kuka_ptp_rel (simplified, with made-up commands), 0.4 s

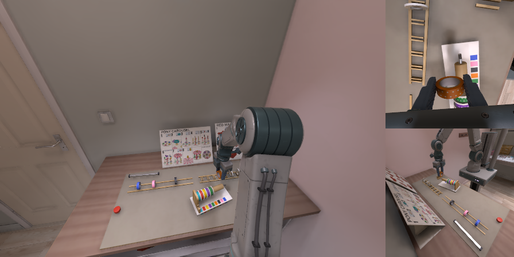R joints 20 18 6 117 -3 45 -113, 471 -108 160, 0 0 -100, -98 -19 0, 43. Torso joints 542. Base. Camera 12 134 738, 85 -16 -50, -18 -98 0

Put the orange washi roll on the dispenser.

PTP_REL {A1 3.70, A2 4.58, A3 -2.94, A4 1.49, A5 1.03, A6 -6.21, A7 -8.11}
GRIP(41.4)
SET_torso({t1 1.9})
